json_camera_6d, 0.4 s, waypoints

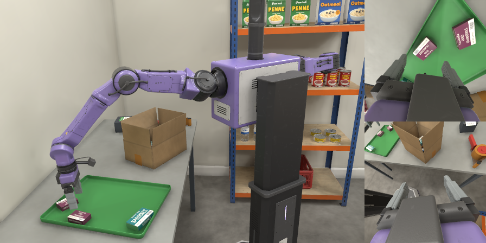R 293 -155 1756, -74 67 6, -23 -33 92, 94. L -408 294 1203, 12 93 35, -13 -33 93, 94. Base. Camera 777, -4 -94 -35
{"right": {"position": [0.293, -0.155, 1.756], "rotation": [-0.632, -0.664, -0.399, -0.229, -0.332, 0.915], "gripper": 0.094}, "left": {"position": [-0.408, 0.294, 1.203], "rotation": [-0.984, 0.154, -0.085, -0.133, -0.335, 0.933], "gripper": 0.094}, "base": [0.000, 0.000, 0.000]}

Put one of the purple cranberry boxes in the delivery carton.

{"right": {"position": [0.293, -0.155, 1.757], "rotation": [-0.632, -0.664, -0.399, -0.229, -0.332, 0.915], "gripper": 0.094}, "left": {"position": [-0.406, 0.310, 1.207], "rotation": [-0.777, 0.311, -0.547, -0.622, -0.247, 0.743], "gripper": 0.094}, "base": [0.000, 0.000, 0.000]}
